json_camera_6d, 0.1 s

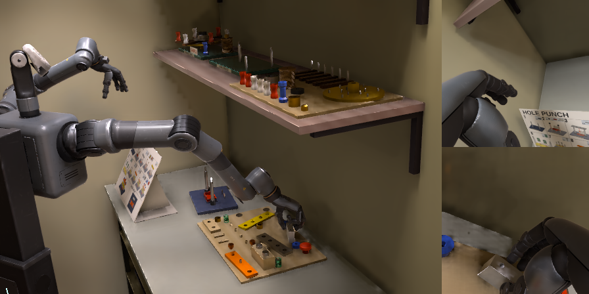R 247 281 1877, 7 94 33, 100 -7 -1, 26, tips 17 25 123, 25 68 125, 6 68 125, -13 40 67. L -436 -226 2152, 7 94 33, -49 32 -81, 96, tips 17 13 122, 29 -106 123, 6 -107 125, -18 -107 121. Base. Camera 1779, -7 -94 -33
{"right": {"position": [0.247, 0.281, 1.877], "rotation": [-0.017, -0.329, 0.944, 0.998, -0.069, -0.006], "gripper": 0.026, "thumb": [0.017, 0.025, 0.123], "index": [0.025, 0.068, 0.125], "middle": [0.006, 0.068, 0.125], "ring": [-0.013, 0.040, 0.067]}, "left": {"position": [-0.436, -0.226, 2.152], "rotation": [0.868, 0.101, -0.486, -0.491, 0.320, -0.810], "gripper": 0.096, "thumb": [0.017, 0.013, 0.122], "index": [0.029, -0.106, 0.123], "middle": [0.006, -0.107, 0.125], "ring": [-0.018, -0.107, 0.121]}, "base": [0.000, 0.000, 0.000]}

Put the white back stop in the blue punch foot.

{"right": {"position": [0.248, 0.291, 1.880], "rotation": [-0.015, -0.331, 0.943, 0.997, -0.071, -0.009], "gripper": 0.027, "thumb": [0.017, 0.025, 0.123], "index": [0.025, 0.068, 0.125], "middle": [0.006, 0.068, 0.125], "ring": [-0.013, 0.040, 0.067]}, "left": {"position": [-0.436, -0.226, 2.152], "rotation": [0.868, 0.101, -0.486, -0.491, 0.320, -0.810], "gripper": 0.096, "thumb": [0.017, 0.013, 0.122], "index": [0.029, -0.106, 0.123], "middle": [0.006, -0.107, 0.125], "ring": [-0.018, -0.107, 0.121]}, "base": [0.000, 0.000, 0.000]}
